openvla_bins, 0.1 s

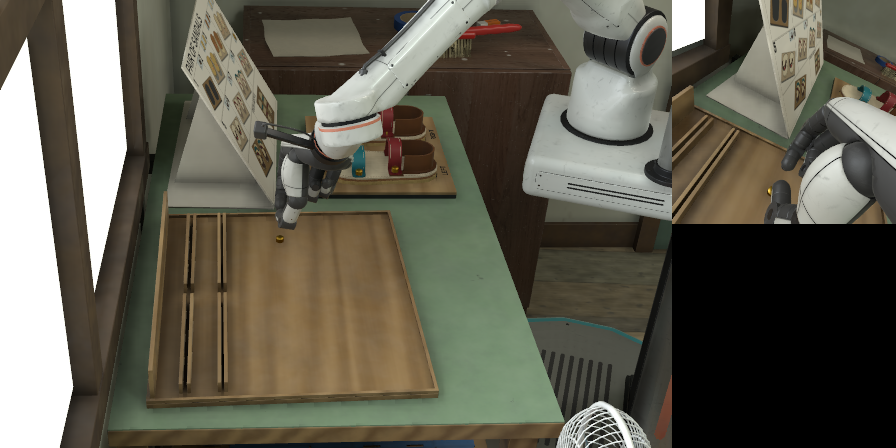R -89 -11 1622, -28 82 49, -10 -53 84, 5, tips 25 48 154, 25 86 157, 9 62 105, -14 57 93, -30 55 84. Base. Camera 923, 4 -84 -54

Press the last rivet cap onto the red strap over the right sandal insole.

129 132 130 129 129 126 10 128 128 128 128 128 128 128 128 128 128 128 128 128 128 128 128 128 128
